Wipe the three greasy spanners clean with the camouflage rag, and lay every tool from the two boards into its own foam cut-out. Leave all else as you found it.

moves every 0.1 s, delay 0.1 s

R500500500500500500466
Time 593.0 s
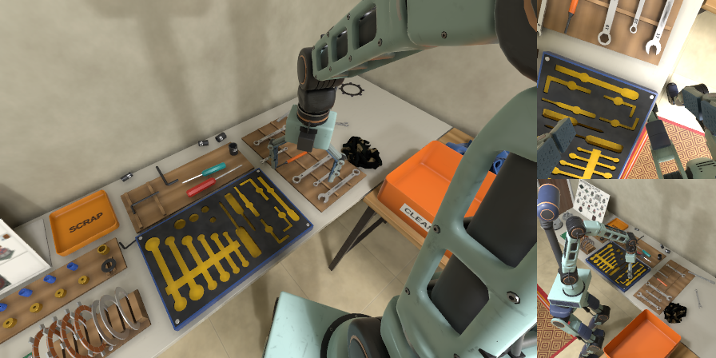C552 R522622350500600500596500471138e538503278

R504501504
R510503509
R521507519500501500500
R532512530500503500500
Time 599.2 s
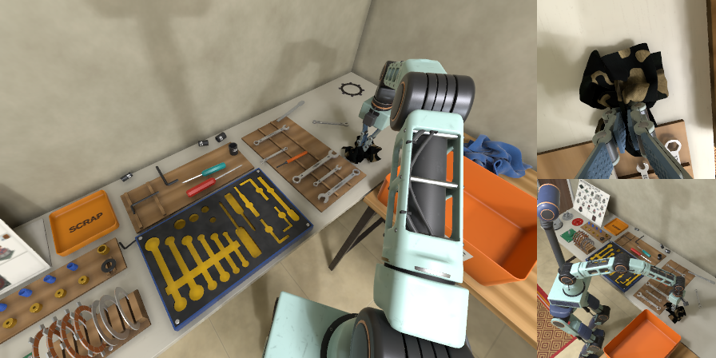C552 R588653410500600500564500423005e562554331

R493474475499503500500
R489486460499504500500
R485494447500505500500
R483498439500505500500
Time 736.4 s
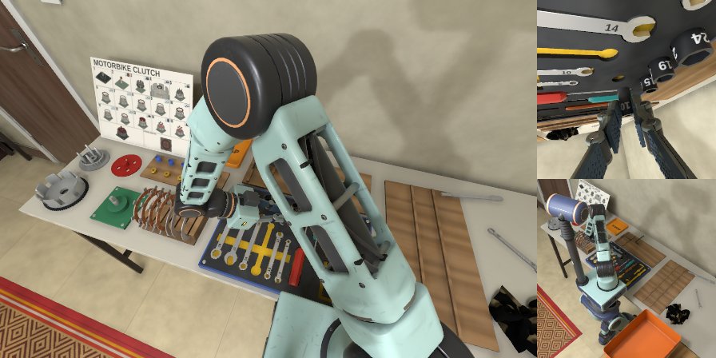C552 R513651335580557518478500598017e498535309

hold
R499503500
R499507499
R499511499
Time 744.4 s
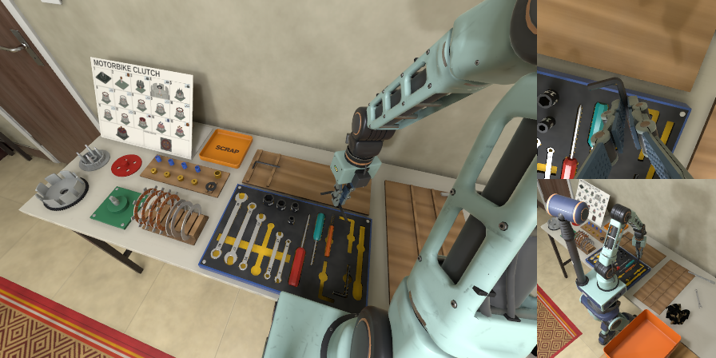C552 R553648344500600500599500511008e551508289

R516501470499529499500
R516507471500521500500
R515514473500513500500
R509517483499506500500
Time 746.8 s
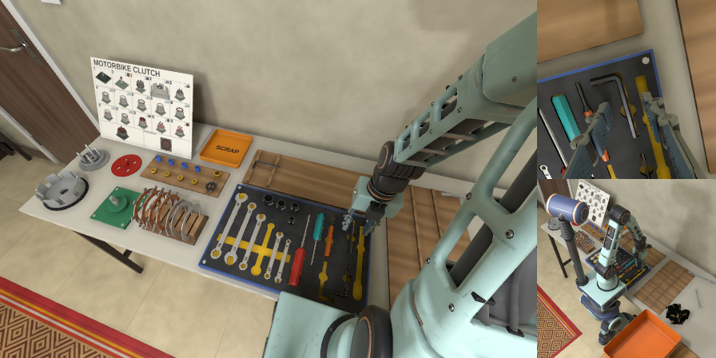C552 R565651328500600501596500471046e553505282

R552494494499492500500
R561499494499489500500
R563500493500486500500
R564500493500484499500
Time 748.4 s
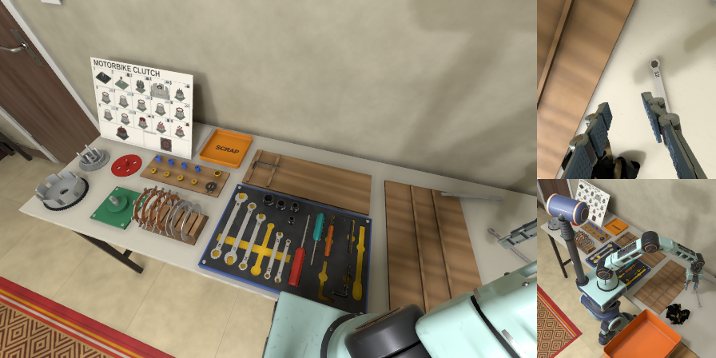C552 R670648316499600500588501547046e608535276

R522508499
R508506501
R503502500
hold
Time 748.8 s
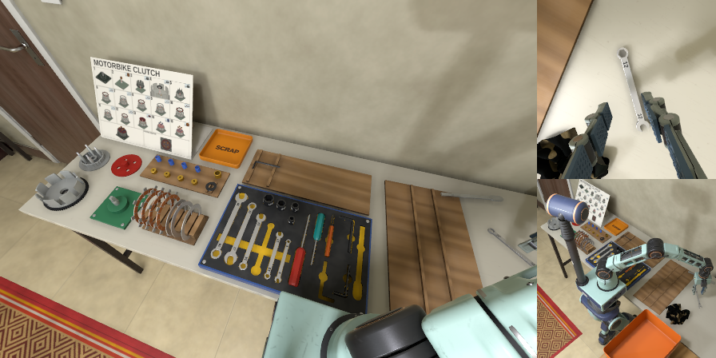C552 R678651316500600500588500548046e611539277

hold
R502507501500500500478
R504515501
R506522500
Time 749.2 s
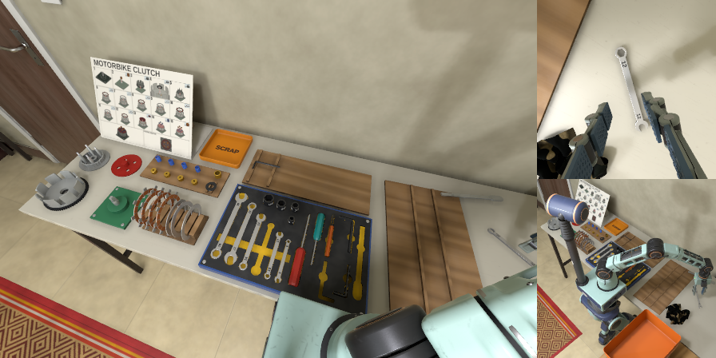C552 R679653316500600500588500548040e613542278

R506524500
R504523500
R503518500
R501512500
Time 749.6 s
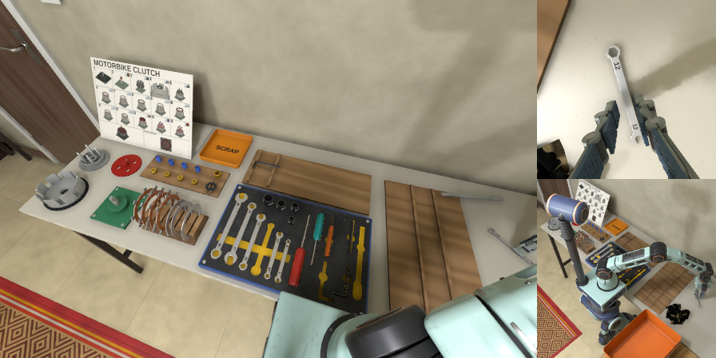C552 R681662316500600500588500548024e616548279

R500507500500500500476
R500503500
hold
hold
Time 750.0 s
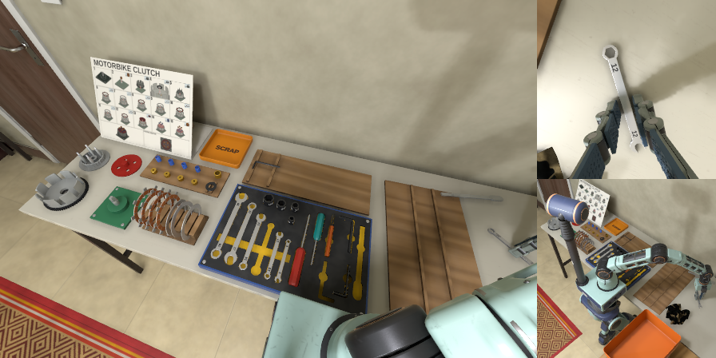C552 R681665316500600500588500548011e616549279

hold
hold
R500499500
R500492500
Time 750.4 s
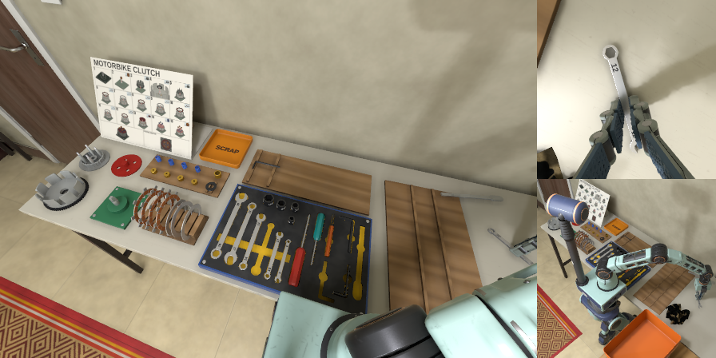C552 R681665316500600500588500548011e616549279

R500483500
R499469500
R495461500
R483467502500501500500
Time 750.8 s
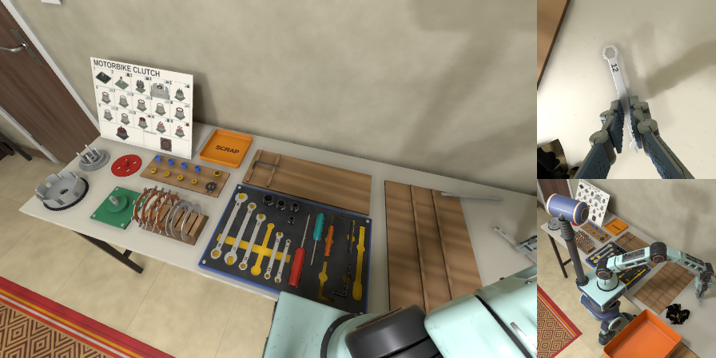C552 R681655316500600500588500548011e613542277

R470479504500502500500
R456490506500503500500
R446497507500505501500
R440500508500507501500
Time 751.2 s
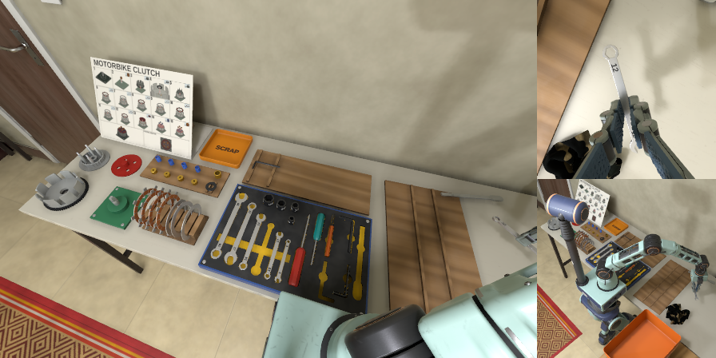C552 R666648318501600500589499545011e602528277

R440499507500508501500
R440499506500508501500
R439500507500509501500
R439500508499509501500
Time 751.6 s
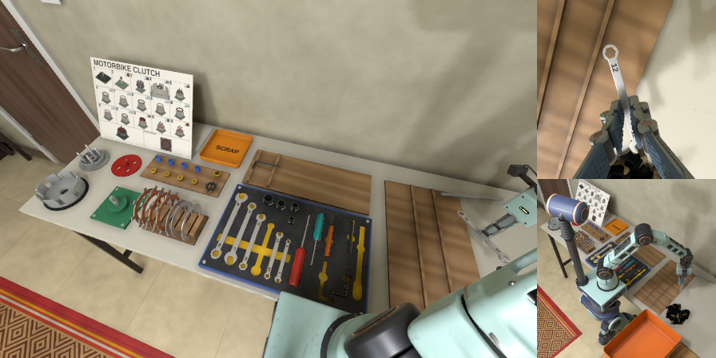C552 R640648321501600501594499534011e587517279

R439500507499509501500
R440500507500508501500
R439500507500509501500
R441499507500509501500
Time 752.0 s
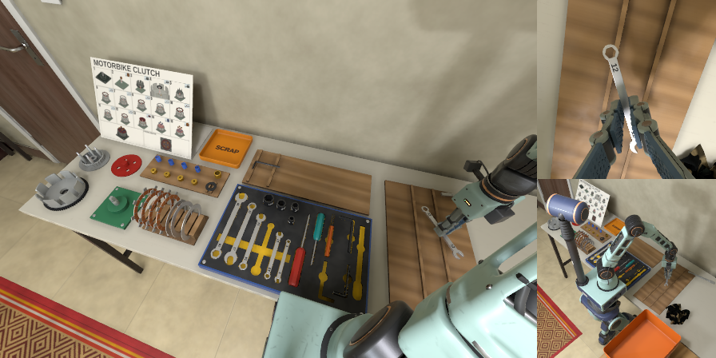C552 R613648324501600500598499521011e574510280

R440499508500509501500
R440500508500508501500
R439500507500508501500
R440500507500509501500
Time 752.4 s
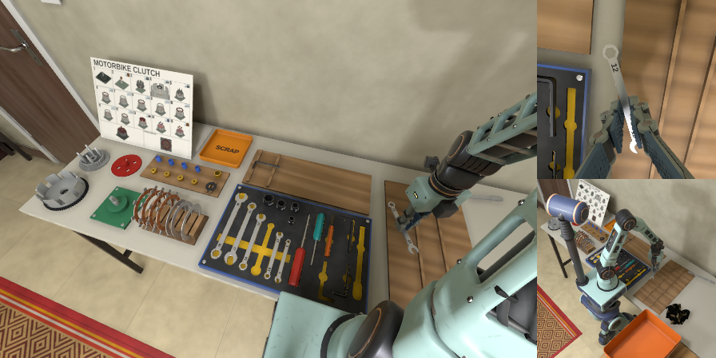C552 R587648327501600500600499508011e561506280

R440500506500509501500
R439500505500509501500
R439499504500509501500
R440499501500509501500
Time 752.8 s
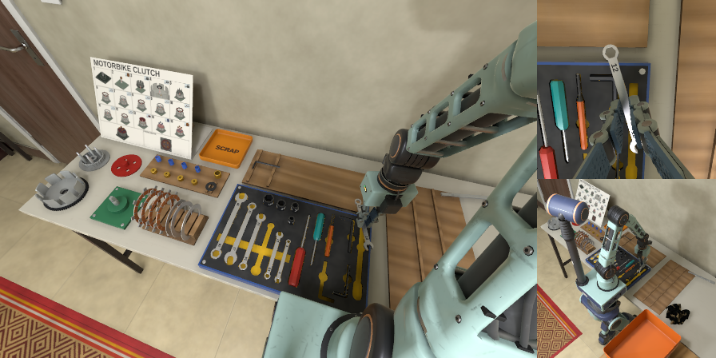C552 R560648329501600500600499494011e550505281

R439500499500509501500
R438500496500509501500
R439500492500508501500
R442500488500508501500
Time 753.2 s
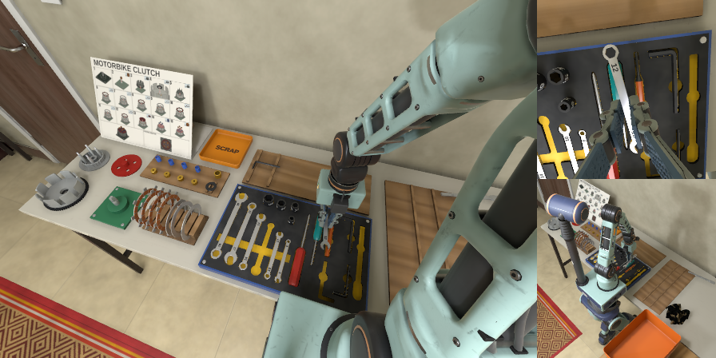C552 R534648328501600500598499481011e540504280

R442500484500507501500
R443500482500505501500
R446501481500504501500
R454507484
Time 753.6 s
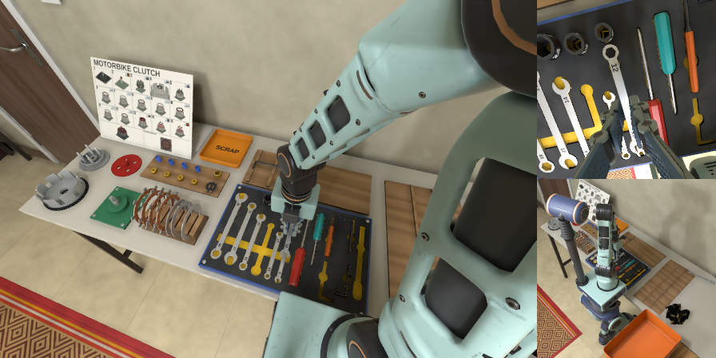C552 R509648321501600500596499472011e531504279

R466514488500501501500
R481518494
R492517498
R499510500
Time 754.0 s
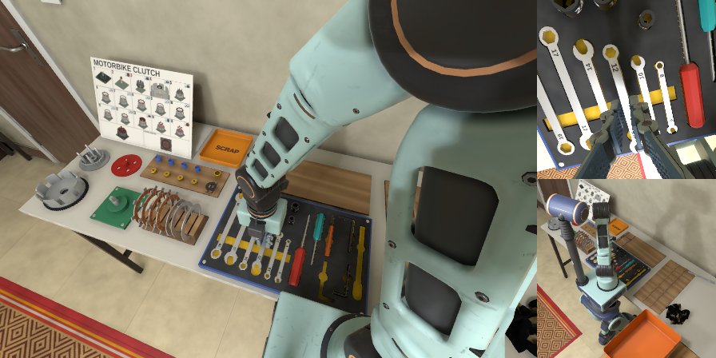C552 R496654316501600500596499471011e524507285

hold
hold
hold
R500503500
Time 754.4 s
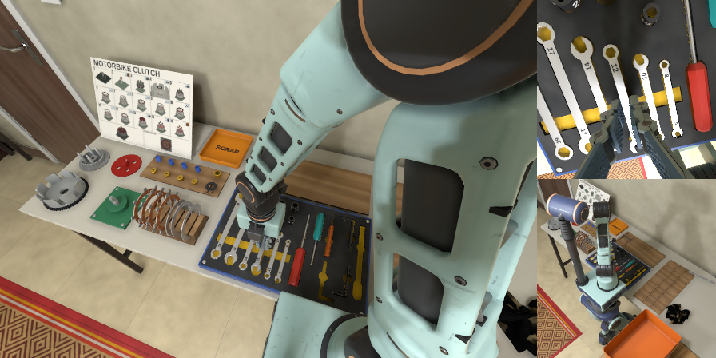C552 R496656316500600500596500471011e524508285

R500506499
R500507499
R501506499
R500505500
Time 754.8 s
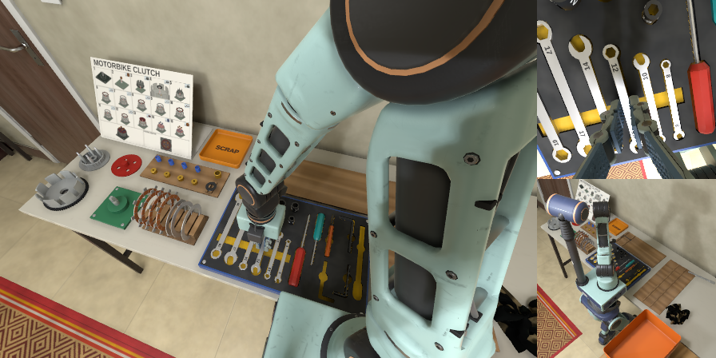C552 R496658316500600500596500471011e522509287

R500503500500501501510
R500501500500500500509
R501500500500500500500
R500500500
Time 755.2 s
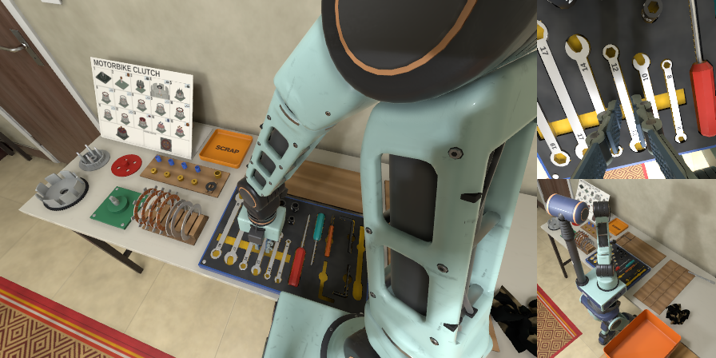C552 R496659316500600500596500470020e522509288

R500499500499500500526
R500492500
R502483501500500500500
R508476503
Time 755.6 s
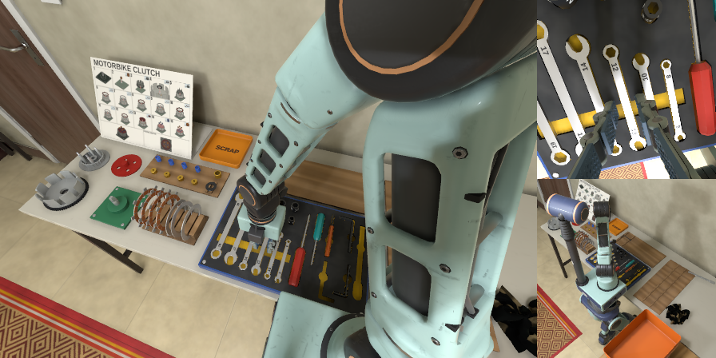C552 R496657316500600499595500470040e524508285

R519475506500499500500
R535484512500496500500
R549494517500492500500
R556499518500488500500
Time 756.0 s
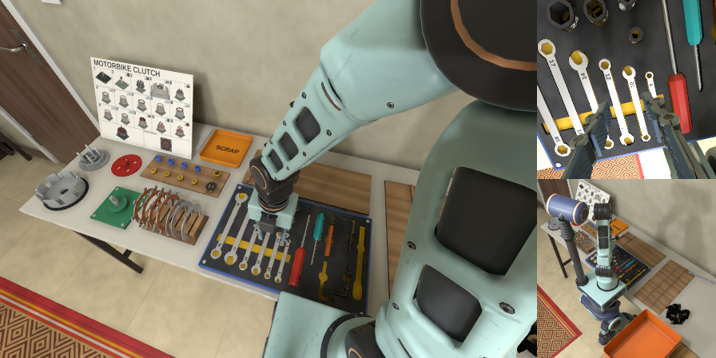C552 R508648320500600500597500474046e534504279

R560500518500484499500
R560500516500481499500
R562500516500479499500
R563500516500478499500
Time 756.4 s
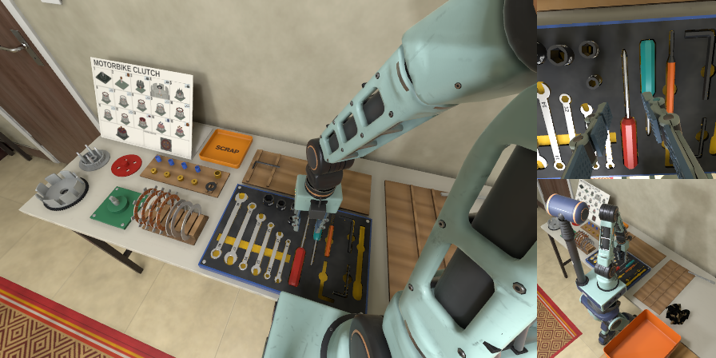C552 R534648327499600500600501499046e544504281

R562500515500477499500
R561500515500477499500
R562500514501477499500e532507506
R562501514501477499500e534509505
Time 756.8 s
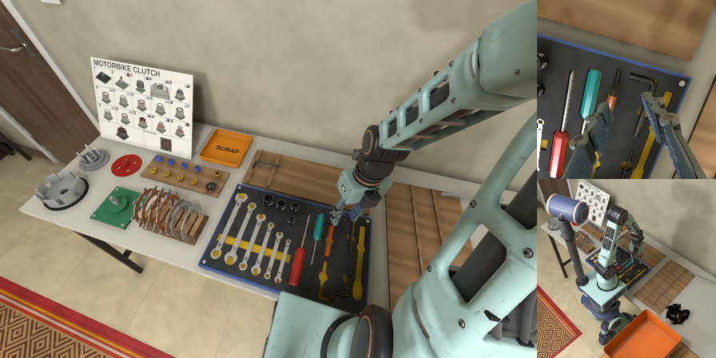C552 R560648334499600499595501532046e557507284

R562500514500478499500
R561500515500478499500
R560500515501478499500
R562500515501478499500
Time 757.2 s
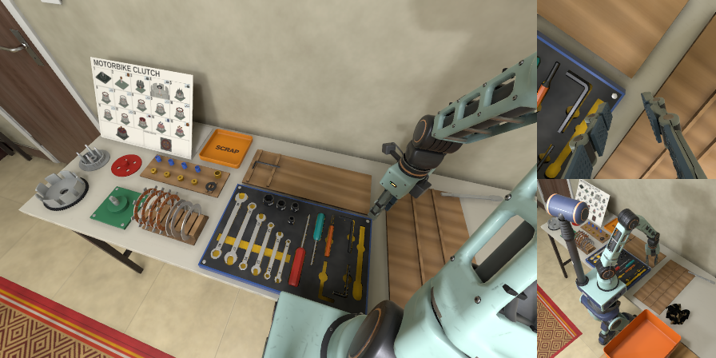C552 R587648340499600499579501561046e572512286

R563500515501478499500
R562501514500478499500
R560500514500478499500
R561500515501478499500
